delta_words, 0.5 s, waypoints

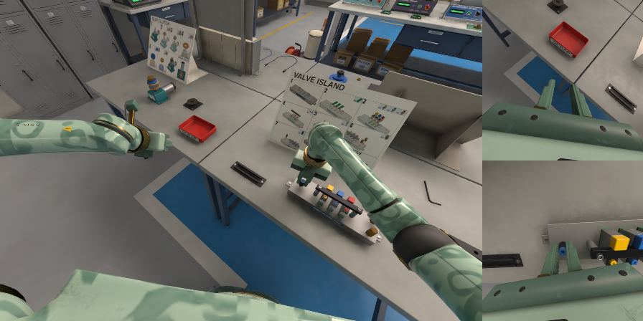R 216 542 336, 0 100 0, 88 0 -47, 15. L -251 424 407, 9 77 63, 99 0 -14, 30. Base. Camera 600, 0 78 62, 100 0 0

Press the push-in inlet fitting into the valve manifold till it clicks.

R down 20 close 15 L right 0 B500500500
